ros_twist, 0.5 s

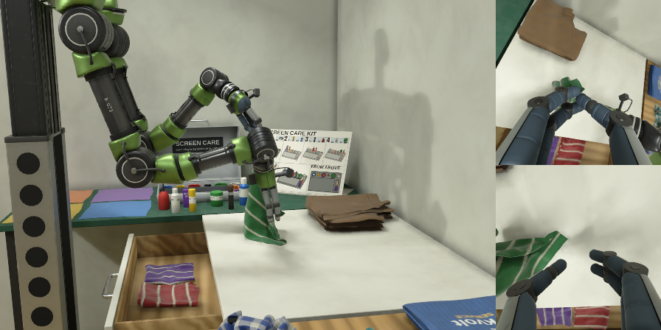R 569 -182 914, 17 3 -98, 1 -100 -3, 34, tips 0 -26 146, 12 25 147, -12 25 146. L 566 -11 1135, 53 -14 -83, 19 -94 28, 0, tips 0 5 144, 12 -6 147, -12 3 144. Base. Camera 297 -1696 1326, 13 98 -17, 99 -14 -2

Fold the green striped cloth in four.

right_twist: {linear: {x: 0.000, y: 0.000, z: 0.000}, angular: {x: 0.00, y: 0.00, z: 0.00}}
right_gripper: {position: 0.034}
right_thumb: {thumb_x: 0.000, thumb_y: 0.000, thumb_z: 0.000}
right_index: {index_x: 0.000, index_y: 0.000, index_z: 0.000}
right_middle: {middle_x: 0.000, middle_y: 0.000, middle_z: 0.000}
left_twist: {linear: {x: 0.000, y: 0.000, z: 0.001}, angular: {x: 0.00, y: 0.00, z: -0.01}}
left_gripper: {position: 0.001}
left_thumb: {thumb_x: 0.000, thumb_y: 0.000, thumb_z: 0.000}
left_index: {index_x: 0.000, index_y: 0.000, index_z: 0.000}
left_middle: {middle_x: 0.000, middle_y: 0.000, middle_z: 0.000}
cmd_vel: {linear: {x: 0.000, y: 0.000}, angular: {z: 0.000}}
